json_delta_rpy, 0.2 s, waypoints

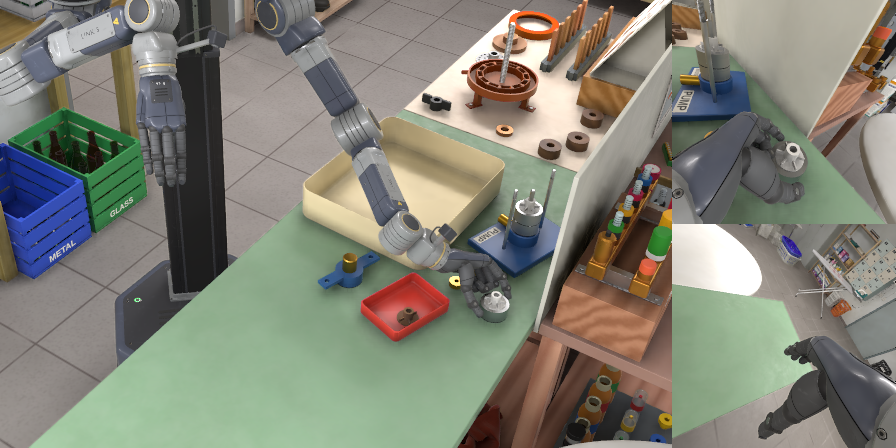R 573 -56 395, 0 0 -100, 100 0 0, 96, tips 15 -12 123, 21 106 124, 4 106 125, -13 107 122, -28 104 102. L 641 544 26, 68 35 -65, 46 -89 0, 45, tips 15 -6 124, 15 -88 125, 6 -44 74, -10 -40 66, -21 -39 59. Base. Camera 1816 -83 1268, -75 19 -64, 21 98 5

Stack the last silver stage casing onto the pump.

{"right": {"position": {"x": 0.2, "y": 0.0, "z": -0.1}, "thumb": {"thumb_x": -0.1, "thumb_y": 0.0, "thumb_z": 0.0}}, "left": {"position": {"x": 0.7, "y": -0.1, "z": -0.3}, "grip": 0.39, "thumb": {"thumb_x": 0.0, "thumb_y": -4.2, "thumb_z": 0.0}, "index": {"index_x": 0.0, "index_y": 6.0, "index_z": 0.0}, "middle": {"middle_x": 0.0, "middle_y": -0.2, "middle_z": -0.2}, "ring": {"ring_x": 0.0, "ring_y": -0.2, "ring_z": -0.1}, "little": {"little_x": 0.7, "little_y": -0.2, "little_z": -0.4}}, "base": {"forward": 0.1, "left": 0.1, "turn_left": 0.0}}
